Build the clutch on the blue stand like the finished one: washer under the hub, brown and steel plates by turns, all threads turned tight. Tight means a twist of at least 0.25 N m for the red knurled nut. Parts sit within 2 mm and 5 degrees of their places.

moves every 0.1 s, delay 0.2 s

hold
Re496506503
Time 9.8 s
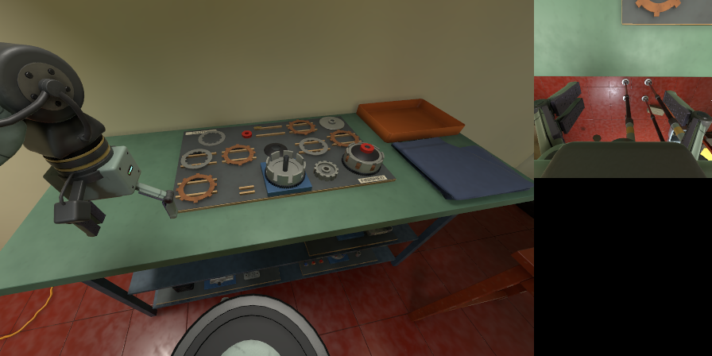C546 R440580301500600500598500518120e421540216

Re490516507
Re486523511
Re489519510
hold
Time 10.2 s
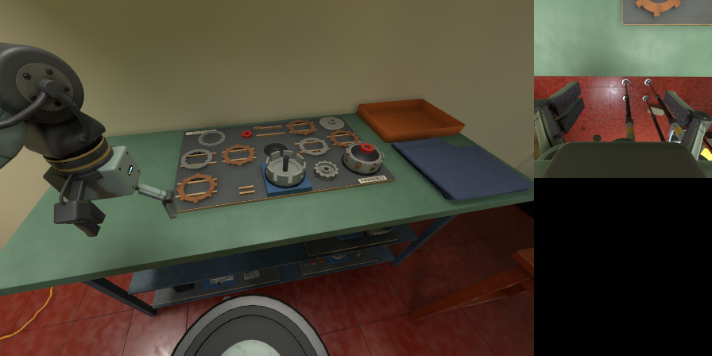C546 R440580301500600500598500518120e419543217

hold
hold
B502498500
B508492500
B517484500
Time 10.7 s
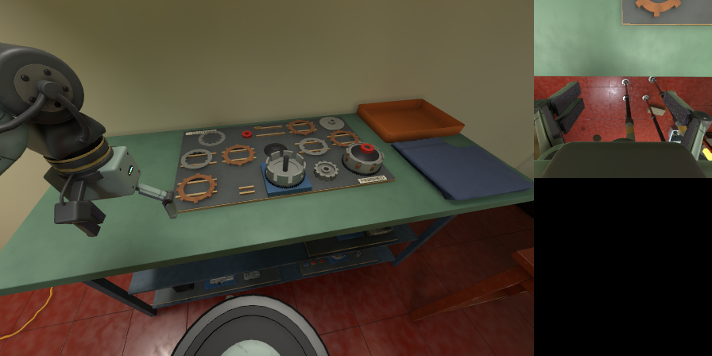C546 R440580301500600500598500518120e416548220

B526475500
B533469500
B538464500
B540461501
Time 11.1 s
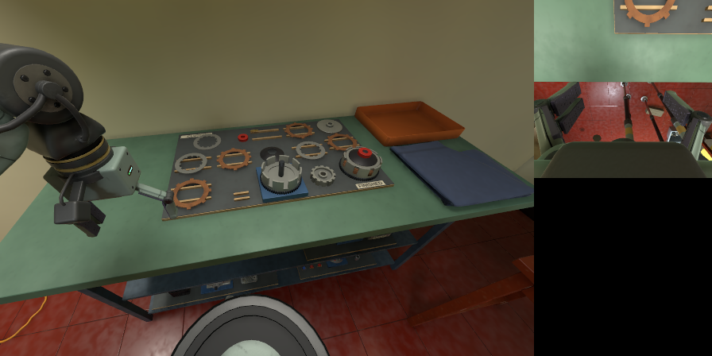C546 R440580301500600500598500518120e416548220

B540461501
B537464500
B533469500
B527474500
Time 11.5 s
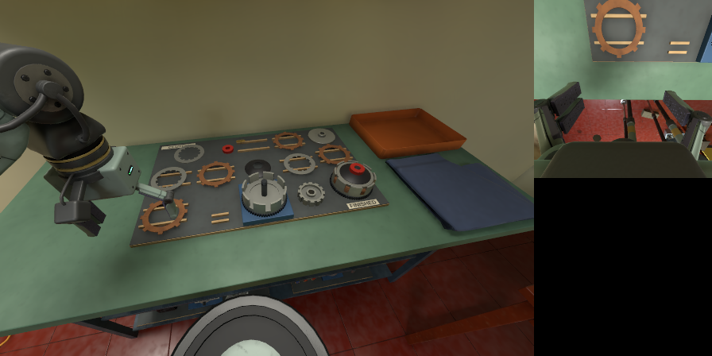C546 R440580301500600500598500518120e416548219

B519482500
B510491500
hold
hold
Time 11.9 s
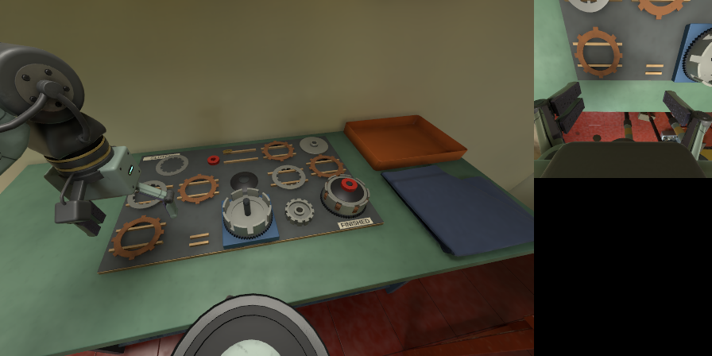C546 R440580301500600500598500518120e416548219

hold
hold
hold
hold
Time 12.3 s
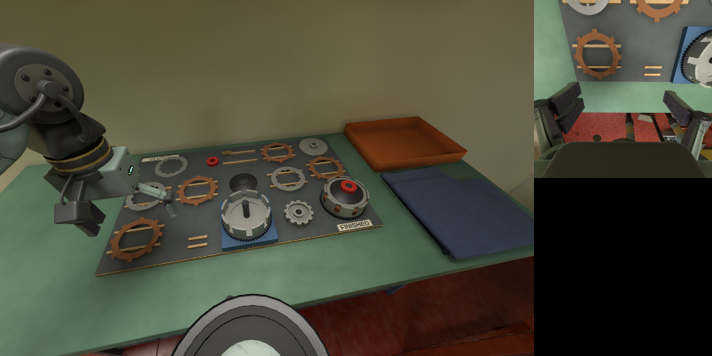C546 R440580301500600500598500518120e416548220

R502501506500501500500e503490502
R504503515500502499460e505482507
R507505528500504498460e500483523
R510507540500505498460e494491539
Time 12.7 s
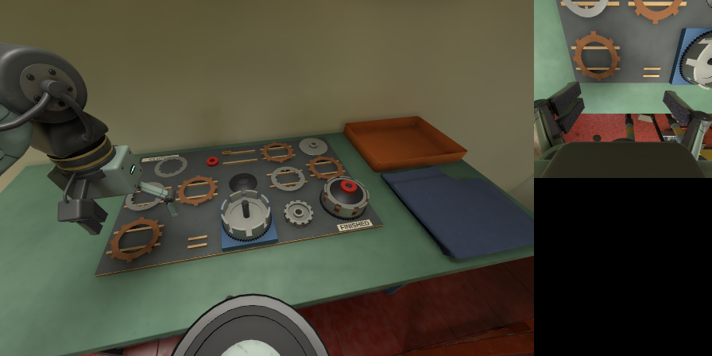C546 R441580303500600500599500517120e416547220

R513509550500507498460e491495551
R515510553501507497460e493499555
R515509554501507497460e496501556
R515509555501507497460e500503556
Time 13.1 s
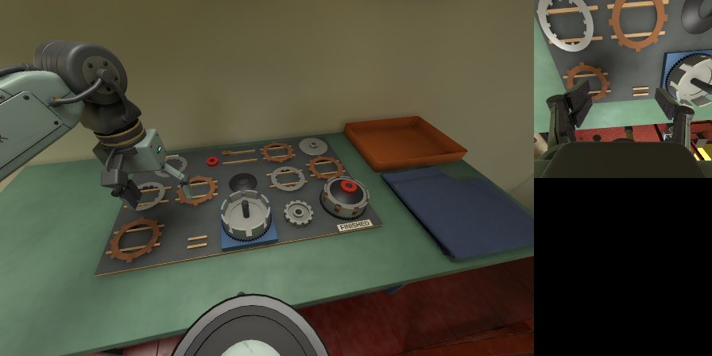C546 R445583320504600499600496509095e415542235

R515510555501508497461e503505555
R515510556501508497500e506507556
R515510555501507497500e508510554
R515510555501507497500e512510553
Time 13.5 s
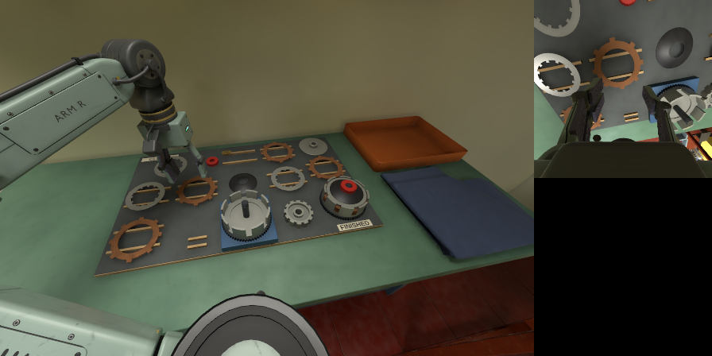C546 R452587344508600498600492498059e415543259

R515510555501508497500e516510552
R515510555501508497500e520511552
R515510555501507497500e523512551
R514510552501507497500e525512546
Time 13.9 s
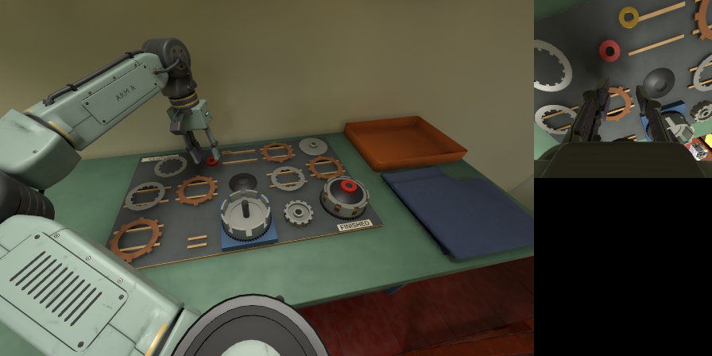C546 R458591367513599497598487487043e420546282

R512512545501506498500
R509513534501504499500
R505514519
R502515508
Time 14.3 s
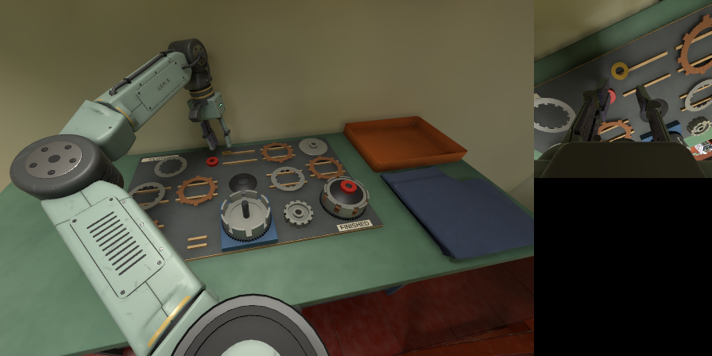C546 R464596387516599495596483478043e431552302

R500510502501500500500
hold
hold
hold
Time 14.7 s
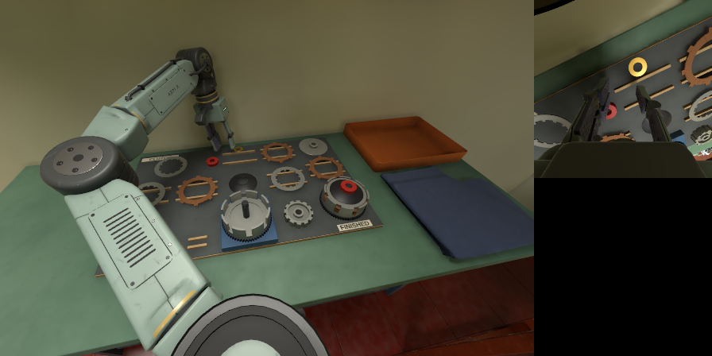C546 R465601390517598496596483477043e433555306

hold
R495498498500502500464
R489496495501504501500
R478497490502510502500e491496488
R468499485502517503500e488496485
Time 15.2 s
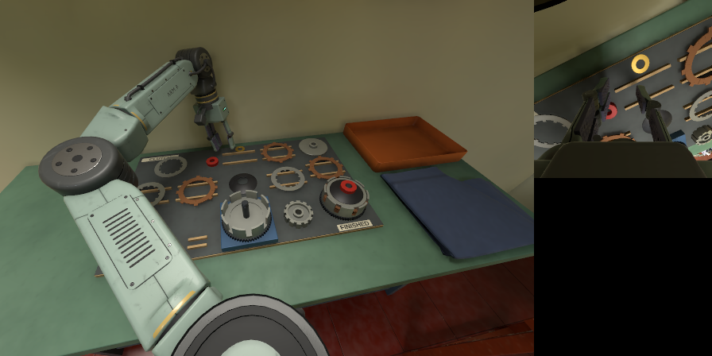C546 R464600390517598496596483476042e433555306

R458500482502523504500e485498480
R454500480503526505500e482501475
R453500479504526505500e482500475
R453500479503525505500e483501474
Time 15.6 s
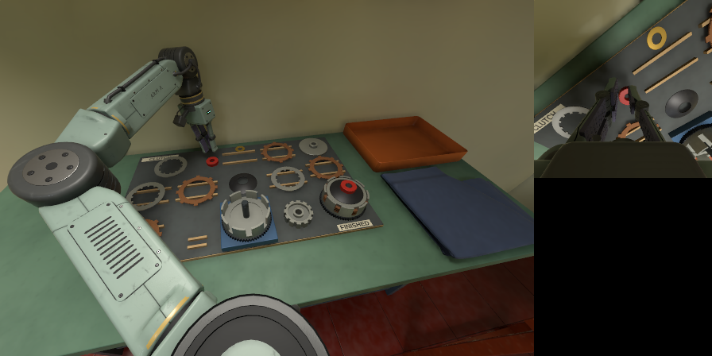C546 R451599384512599496588488455012e428554300

R454500480503525505500e485501475
R458501481503523504500e486503476
R467504485502517503500e489504481
R478508491501510502500e493504488
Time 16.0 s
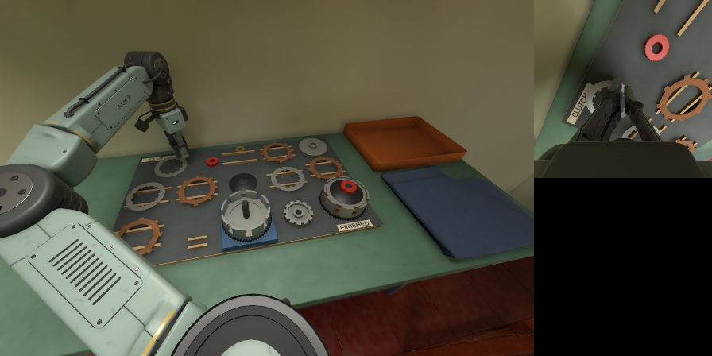C546 R432599376503600498566496425004e420555288

R488512496500505502500e496505493
R496512498e498504498
R500508499
R500503500500500500500
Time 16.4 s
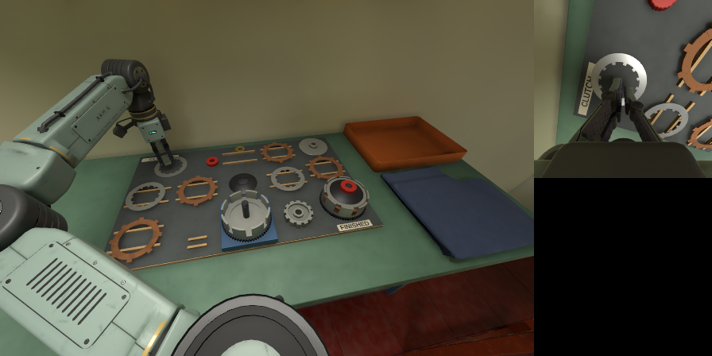C546 R421602371500600500552500415004e417557282

hold
hold
hold
R501504500
R501507500
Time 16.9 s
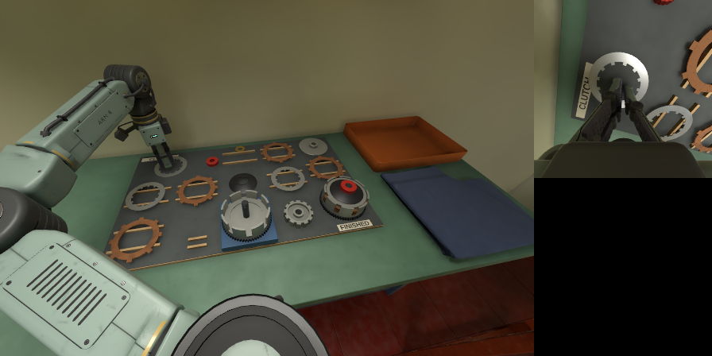C546 R421604371500600500552500414004e416557282

R500510500
R500508500
R500505500
hold
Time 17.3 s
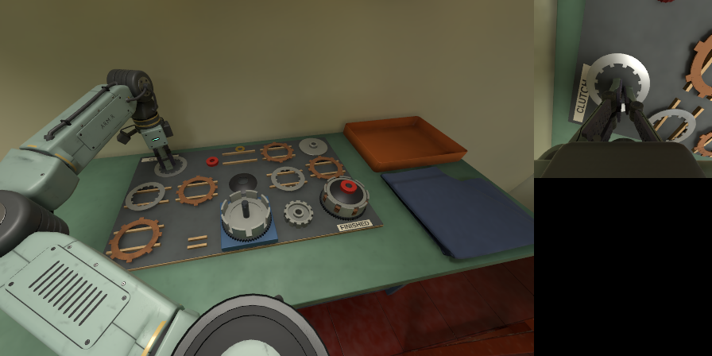C546 R421607371500600500552500414004e416559282

R498503499
R495503498
R491503495
R486503492
R484503491
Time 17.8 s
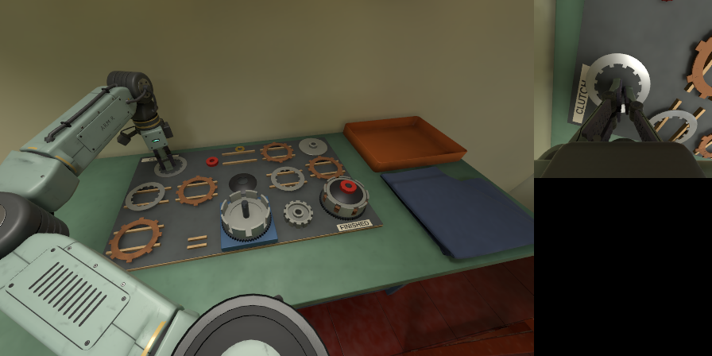C546 R421608371500600500552500414003e416559282

R484503490
R484504490e496500489
R483503490e497498490
R483503490
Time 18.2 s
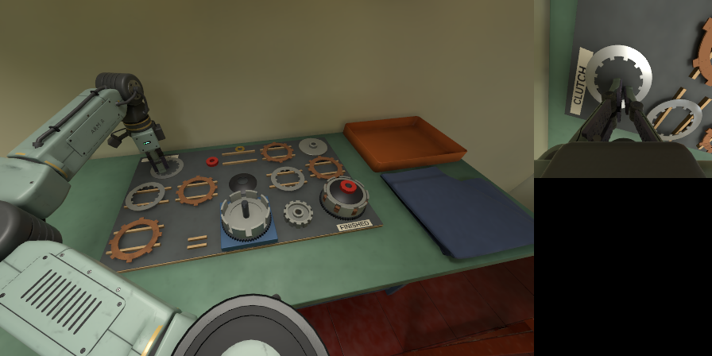C546 R416608368500600500551500414003e414560279

R484503490
R483503490
R483503490
R484503490
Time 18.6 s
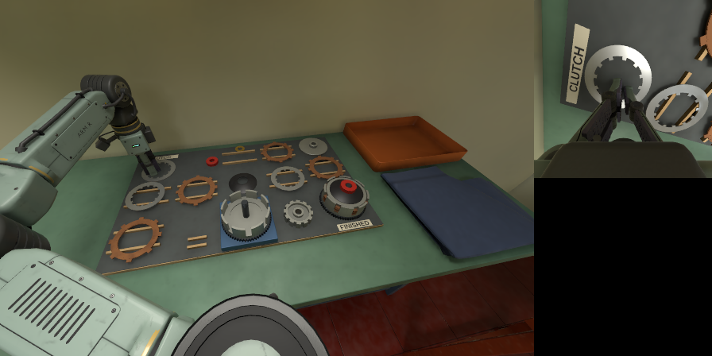C546 R410607365500600500552500414003e413559275

R484503491
R483503490
R483503490
R484503490e498498492
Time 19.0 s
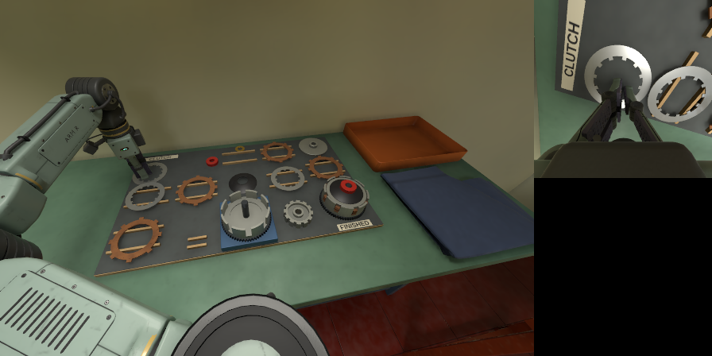C546 R404607361500600500551500414003e412560272

R484503490
R487503492
R491503495
R494503497
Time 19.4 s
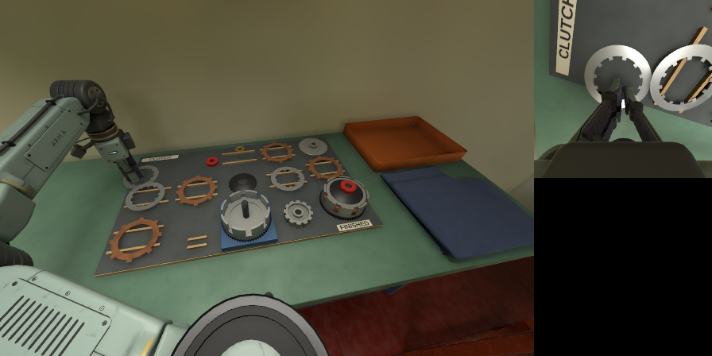C546 R399608358500600500551500414003e411560269

R496502498
R497498499
R499493500
R501488501
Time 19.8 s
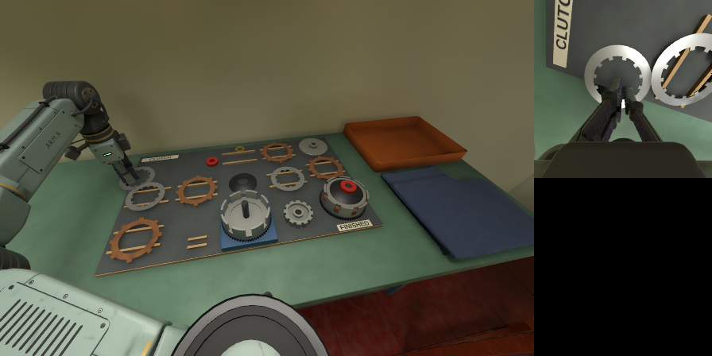C546 R397608357500600500552500414003e411560268

R502488501
R501493501
hold
hold
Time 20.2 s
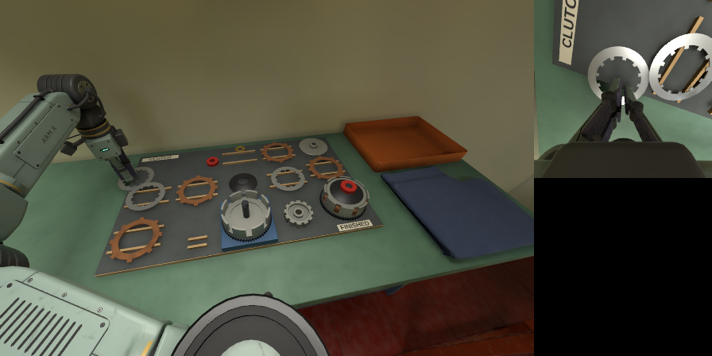C546 R397604357500600500552500414004e412559269

hold
hold
R505497502500498500539
R511494505500494500500
R523494511500486500500e504492508
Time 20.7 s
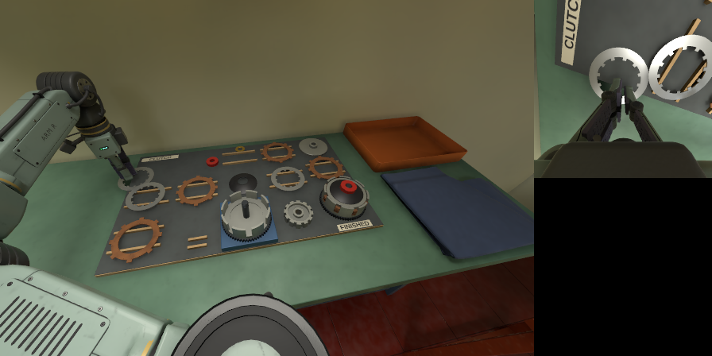C546 R397603357500600500552500415004e412558269

R533495517500478500500e506491513
R541497521500472500500e508491518
R543500522500470500500e509493521
R544500523500469499500e510494522
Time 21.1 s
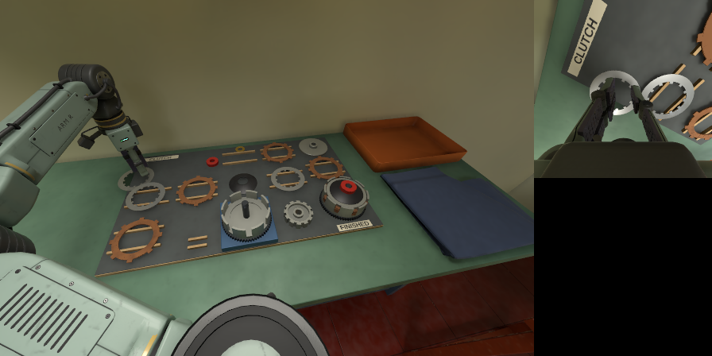C546 R408601362500600500571500430030e413556273

R544500523500469499500
R545500523500469500500
R544500523500469500500e514494525
R544500523501469500500e516492526
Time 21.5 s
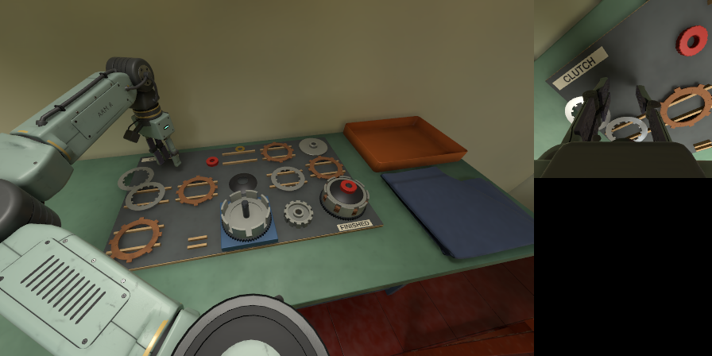C546 R427601372500600500595500468042e418553282

R546500524501470500500e518493527
R546500524500478499500e520496528
R547499525500486499500e522498529
R547500524e524500530
